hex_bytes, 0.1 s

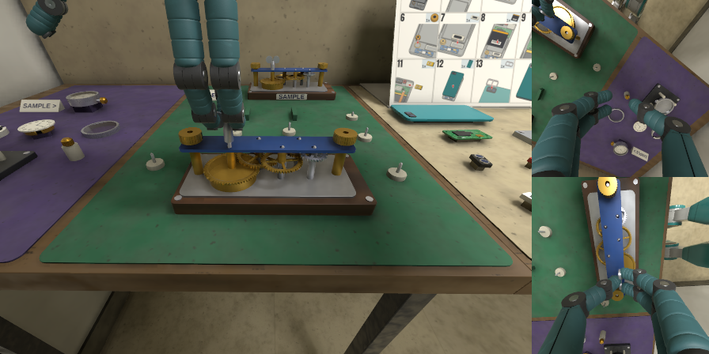R -37 73 197, 0 100 0, -2 0 -100, 0, tips 0 -8 145, 12 7 146, -12 7 146. L -222 4 236, 0 100 0, -86 0 -51, 23, tips 0 20 145, 12 -19 146, -12 -19 146. Base. Head 0 37. Camera 166, 0 60 80, 100 0 0

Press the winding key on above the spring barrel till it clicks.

800800800800800800FFF800800800800800800800800800800800800800800800D17800800800800800800800800800800800800800800
